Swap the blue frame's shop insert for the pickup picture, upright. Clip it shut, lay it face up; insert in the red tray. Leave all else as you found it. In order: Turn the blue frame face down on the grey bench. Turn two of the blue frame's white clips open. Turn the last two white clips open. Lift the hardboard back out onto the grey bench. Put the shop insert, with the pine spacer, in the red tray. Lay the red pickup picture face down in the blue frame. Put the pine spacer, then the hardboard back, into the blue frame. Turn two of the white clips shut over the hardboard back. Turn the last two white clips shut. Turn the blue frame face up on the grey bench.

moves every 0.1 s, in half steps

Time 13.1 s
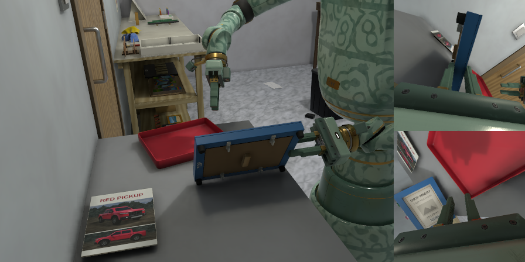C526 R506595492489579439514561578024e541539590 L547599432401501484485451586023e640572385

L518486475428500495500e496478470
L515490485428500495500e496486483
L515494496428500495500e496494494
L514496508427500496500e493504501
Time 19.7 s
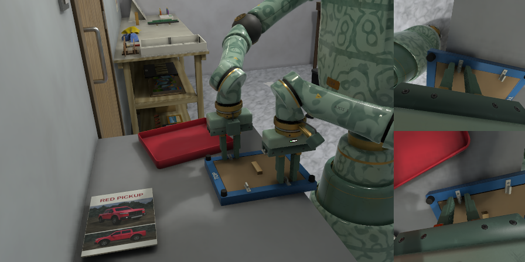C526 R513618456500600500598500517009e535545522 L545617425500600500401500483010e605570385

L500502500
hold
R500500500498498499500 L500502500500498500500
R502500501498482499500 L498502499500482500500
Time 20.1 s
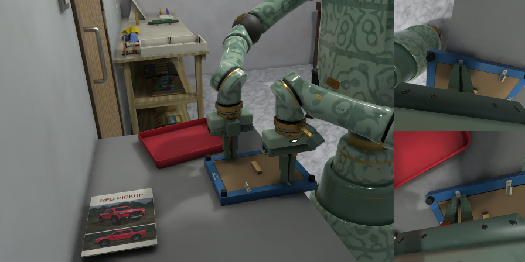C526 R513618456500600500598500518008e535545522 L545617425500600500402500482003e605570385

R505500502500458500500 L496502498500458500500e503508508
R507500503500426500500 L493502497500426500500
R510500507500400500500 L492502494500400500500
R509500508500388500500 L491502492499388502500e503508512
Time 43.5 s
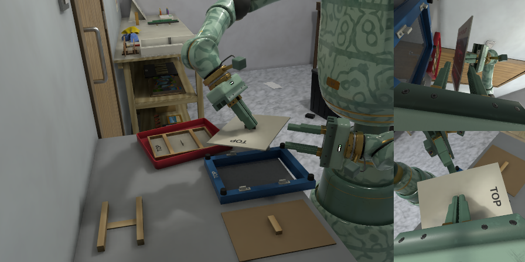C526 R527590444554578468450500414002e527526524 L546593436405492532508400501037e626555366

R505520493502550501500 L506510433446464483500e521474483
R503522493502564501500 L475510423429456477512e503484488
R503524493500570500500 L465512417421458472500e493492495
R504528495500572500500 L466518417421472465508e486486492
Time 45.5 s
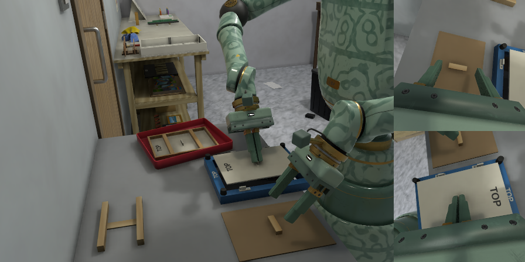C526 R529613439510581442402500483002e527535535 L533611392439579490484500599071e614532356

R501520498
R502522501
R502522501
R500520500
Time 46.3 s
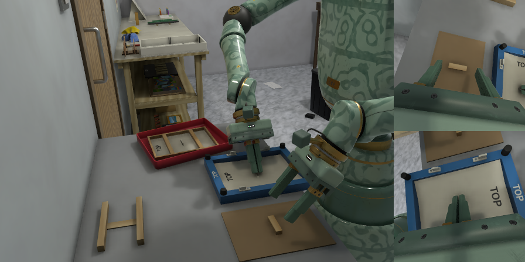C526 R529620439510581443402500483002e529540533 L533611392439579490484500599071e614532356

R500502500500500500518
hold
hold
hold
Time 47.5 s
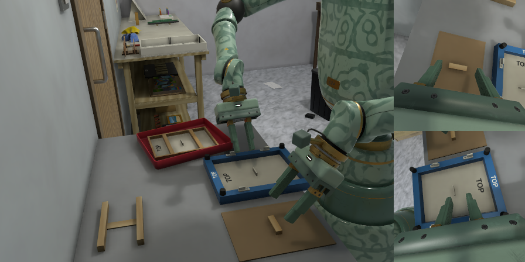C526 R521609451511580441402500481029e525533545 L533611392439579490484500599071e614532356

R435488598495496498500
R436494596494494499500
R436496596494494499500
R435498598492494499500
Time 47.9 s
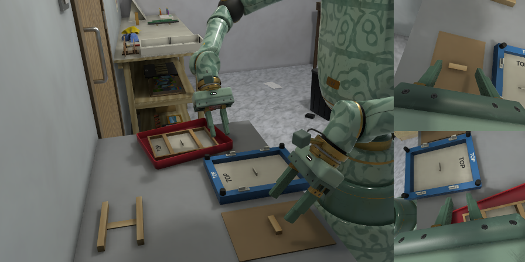C526 R507607473514577438402500478029e527534563 L533611392439579490484500599071e614532356

R435498598492496499503
R439500593494496499500
R443500584496496500500
R457500562496496498500
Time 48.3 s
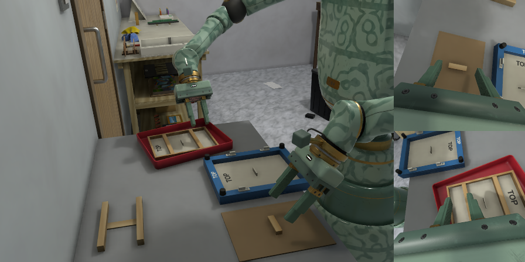C526 R494607492517574435403500475032e531536574 L533611392439579490484500599071e614532356

R475500537
R488500517
R498500505
hold
hold
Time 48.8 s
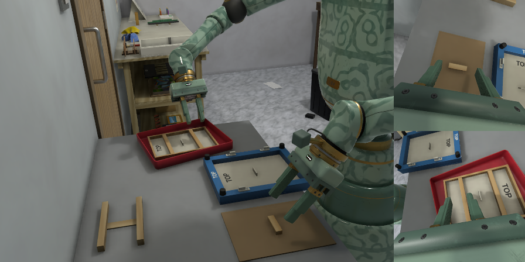C526 R491607496518574435403500474032e531536574 L533611392439579490484500599071e614532356

R500508496 L495512498
R500518491 L488526497
R500534485500498500500 L483540499
R500544480 L482546501
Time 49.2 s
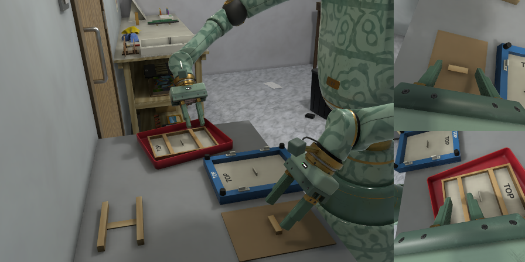C526 R491610494518574435403500474032e531539571 L531615392439579490484500599071e612535357

R501544483 L487534499
R499536487499500502500 L496518498500500500460
R501522494 L500506500500500500460
R502510496500500500468 L502502501500500500460
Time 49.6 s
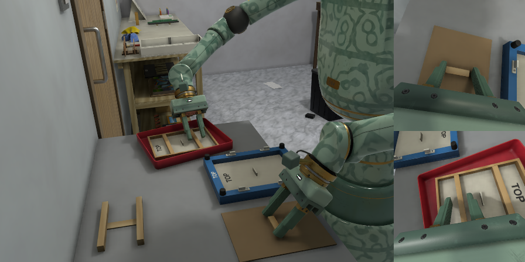C526 R491619491518573435404500473032e532544565 L529622392439579490484500599054e610538359

R501504498500500500500 L500500500500500500490
R500502500 L500500500500500500490
L500500500500500500490
hold
L500494500
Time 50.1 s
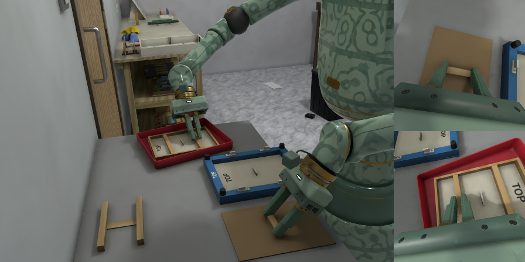C526 R491620491518573435404500473010e532544564 L529622392439579490484500599048e609538359

L502484501
R500496500 L500466500
R500488500 L500454500
R500468500 L500448500
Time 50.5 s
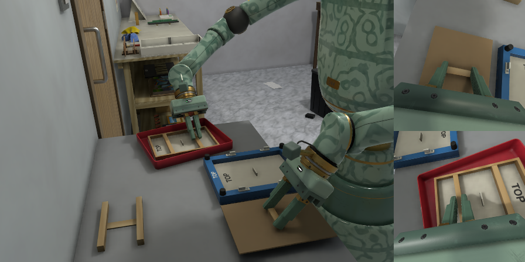C526 R491619491518573435404500473010e531544565 L529615392439579490484500599048e611535357

R505450498 L500452500
R521442481 L500464500
R543450462500502500500 L500476500
R564470439500504500500e492478508 L500488500
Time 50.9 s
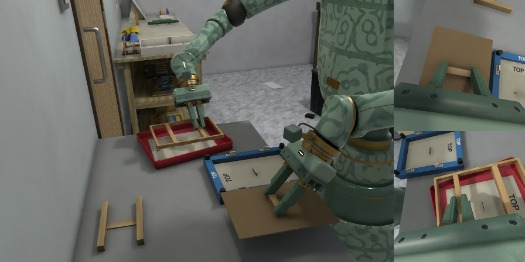C526 R496608486517574435403500474010e530537570 L529607392439579490484500599048e612531356

R580490424500504500500
R586502418500504500500
R586502418498504499500
R586502418498504499500
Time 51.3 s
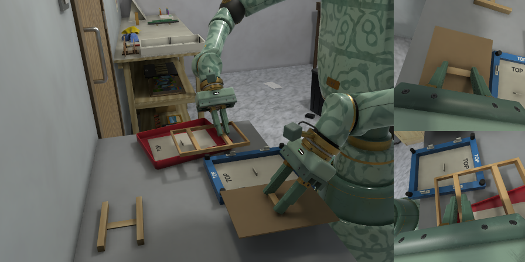C526 R513608469515573434403500477010e528536566 L529607391439579490484500599048e612531355

R586502418500506500500
R585502417501506498500
R584502419501506498500
R575508428
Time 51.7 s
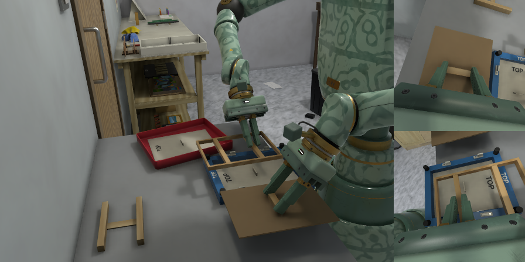C526 R531608451513573433402500481010e526535551 L529607391439579490484500599048e612531355

R563514441500504500500
R534518467
R511516490
R502510501
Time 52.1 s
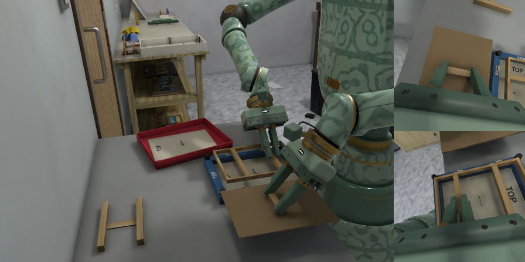C526 R540611443512574433402500482010e528541544 L529607391439579490484500599048e612531355

hold
hold
hold
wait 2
R497500501
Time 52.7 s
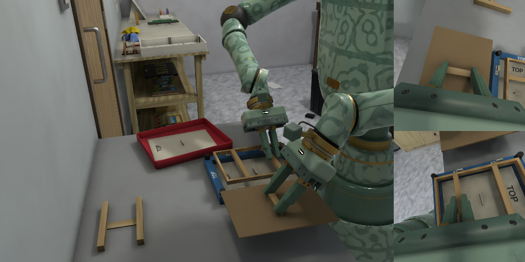C526 R540612443512573433402500482010e528541544 L529607391439579490484500599048e612531355

hold
hold
hold
R500500496
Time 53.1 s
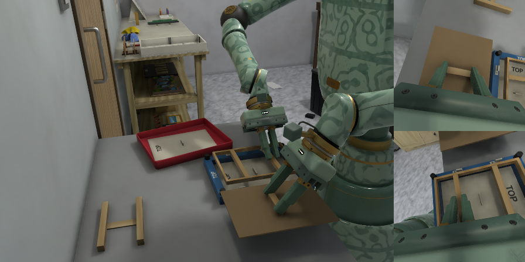C526 R540613443512574433402500482010e528541544 L529607391439579490484500599048e612531355

R499504493
R498512495
R499518497
R500520500
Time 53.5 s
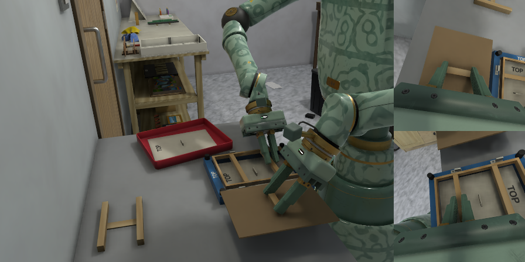C526 R539616442512573433402500482010e529542542 L529607391439579490484500599048e612531355

R502520501
R500516500
R500510500
hold
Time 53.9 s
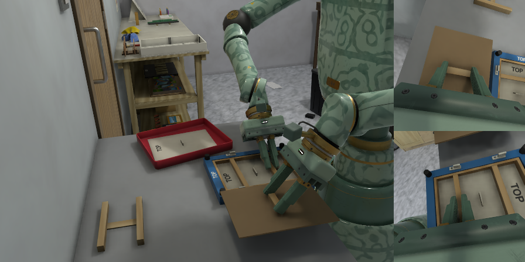C526 R539619441512573433402500482010e530544541 L529607391439579490484500599048e612531355

R501500503500500500520
hold
R500500500
hold
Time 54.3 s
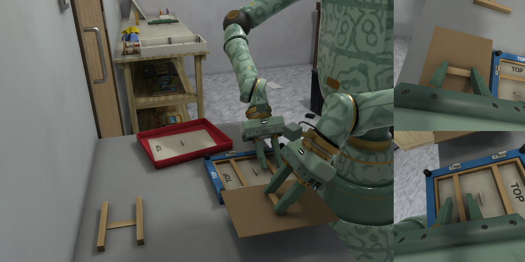C526 R539619442512573433402500482030e530544541 L529607392439579490484500599048e612531355

R502498501 L501498503
R502488501 L502498516
R498474504500502500500 L501500533
R492456523503506497500 L500500564
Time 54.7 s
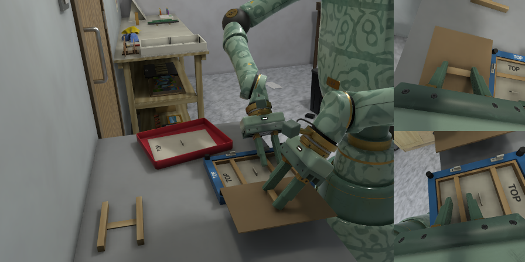C526 R539615442512574433401501483030e529543542 L529607396439579490484500599048e611533356

R485444548507510494496 L501500592e449536526
R476452585513518490500 L501500607500498500500
R468464613518524484500e490450592 L501500612
R463468624519526482500e497444597 L500500614
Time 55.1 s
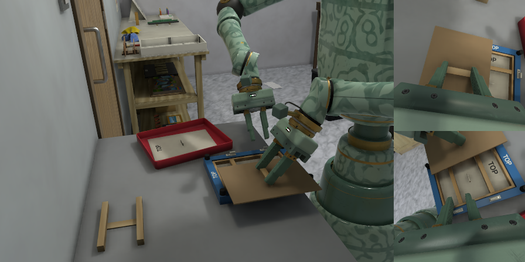C526 R533605462509579440401510499026e526534558 L529607419439579490483500599048e599542363

R462470625519526482497e505444598 L501502612
R465472624519526482500e514448593 L502504606
R467472614518524484500 L503508593
R477480586515518487500 L501512557
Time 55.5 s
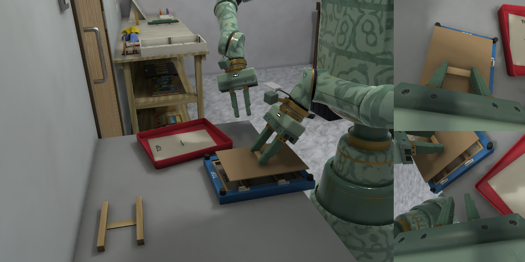C526 R526600484508585447403520517023e529523578 L529609439439579490483500599048e588554377

R487488555510512491500 L502516521
R493494525 L502512501
R499498508
hold
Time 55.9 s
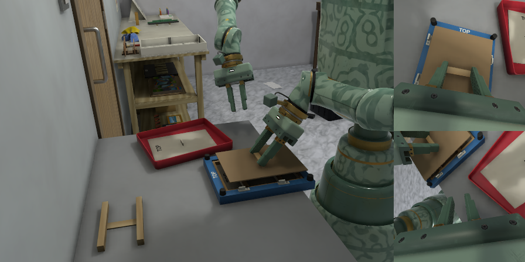C526 R524598492508587451405522523023e531521583 L530611441439579490483500599048e587556380

hold
L496500498
L493504497
L490510498
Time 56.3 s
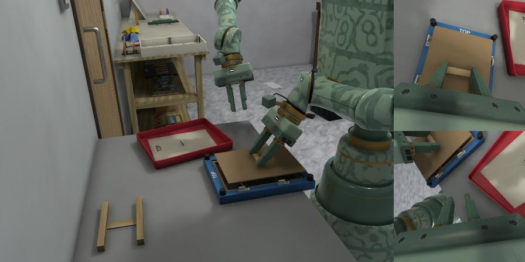C526 R524598492508587451405522523023e531521583 L528612441439579490483500599048e587556380

L490516498
L495518498
L498516499
L500512500
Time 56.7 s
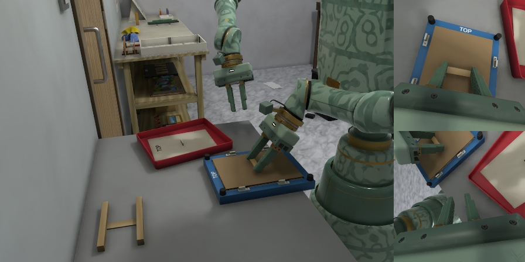C526 R524598492508587451405522523023e531521583 L527616441439579490483500599048e587556381

L502506501
L502502501
L500500500500500500522
hold
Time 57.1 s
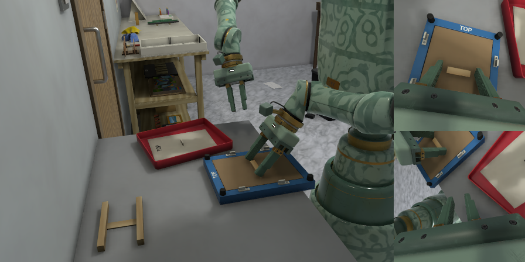C526 R524598492508587451405522523023e531521583 L527616441439579490483500599070e587557381

hold
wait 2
L501492498
L501480498
L500462500503498499500
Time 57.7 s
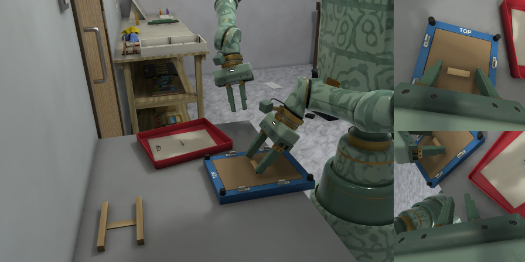C526 R524598492508587451405522523023e531521583 L527614441439579490483499599070e587556380

L500450500510492498500
L499466493534472491500
L497488488560452483487
L496500485572442479500
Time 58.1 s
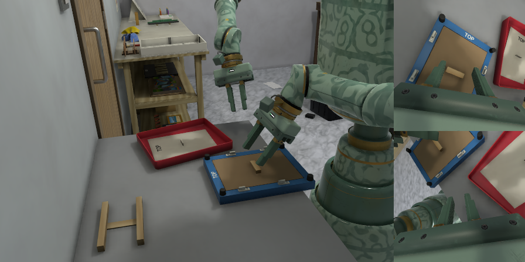C526 R524598492508587451405522523023e531521583 L526608439448585502458473586057e589553376

L493500486572440479478
L491500485569436478500
L490500483565432476489
L493502482559428471500
